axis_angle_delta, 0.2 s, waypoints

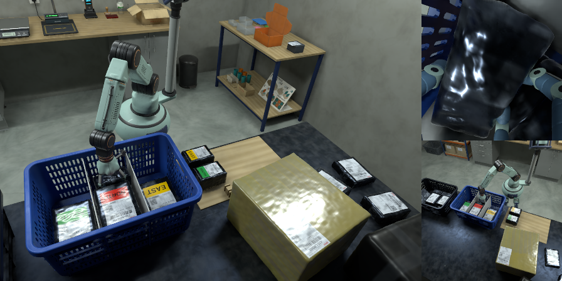R 278 -407 111, -1 0 -100, 96 -30 -1, 76, tips 0 -63 145, 36 23 147, -16 28 143. Base. Camera 1164 -757 1104, -52 58 -63, 70 71 8

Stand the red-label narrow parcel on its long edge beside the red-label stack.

position: 0.0 0.0 -1.5; rotation: -0.35 -0.62 -0.70 0.8; gripper: 6.0; thumb: 0.0 4.3 -0.6; index: 0.0 -2.3 -0.4; middle: -0.4 -4.1 -0.9
base: 0.0 0.0 0.0
